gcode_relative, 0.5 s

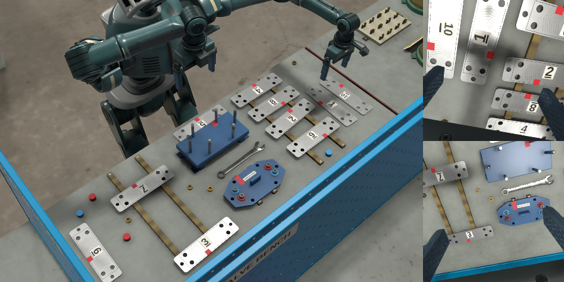R 349 -51 1276, 0 0 -100, 0 100 0, 110. L 442 523 1005, 1 -9 -100, 1 -100 9, 110. Base. Camera 1197 -698 2364, -47 39 -80, 64 77 0

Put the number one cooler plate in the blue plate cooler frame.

T2 G91 G1 X17.1 Y4.3 Z1.8 A5.0 B0.8 C-3.0 S110.0
